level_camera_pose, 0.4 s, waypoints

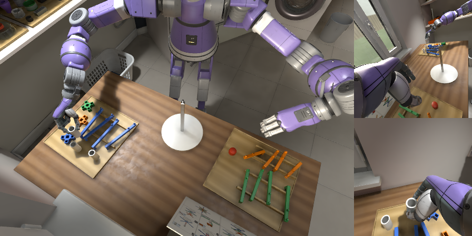R -453 762 400, 25 84 -49, -89 0 -46, 13, tips 15 27 124, 15 66 125, 6 45 63, -11 44 55. L 311 599 330, -18 96 19, 94 11 34, 45, tips 15 -17 124, 21 -77 125, 4 -77 125, -12 -78 122. Base. Camera 918, -1 86 51, 100 1 0
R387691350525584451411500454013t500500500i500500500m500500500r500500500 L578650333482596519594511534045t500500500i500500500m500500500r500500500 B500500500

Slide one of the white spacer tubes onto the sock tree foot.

R421677351541584464434500425000t501515496i502486496 L578650333482597519594511534045
